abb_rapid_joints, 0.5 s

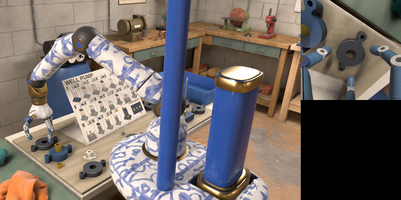R joints -21 54 -8 79 9 48 11, 591 154 68, -1 -1 -100, 100 0 -1, 87, tips 0 -52 147, 45 26 147, -45 26 146. Torso joints 578. Base. Camera -469 722 737, 59 -70 -40, -75 -66 4
MoveAbsJ [-21.4,53.5,-8.1,79.2,8.5,48.5,10.6], vmax, fine, tool0;
g_MoveTo 87.3;
Set_thumb [0.0,-51.7,146.9];
Set_index [44.8,25.7,147.0];
Set_middle [-44.7,25.9,146.4];
Set_torso [578.2];
Set_base [0.0,0.0,0.0];

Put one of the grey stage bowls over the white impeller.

MoveAbsJ [-21.2,55.1,-7.8,79.3,8.7,46.4,10.5], vmax, fine, tool0;
g_MoveTo 87.7;
Set_thumb [0.0,-51.9,146.9];
Set_index [45.0,25.9,147.0];
Set_middle [-44.7,26.0,146.3];
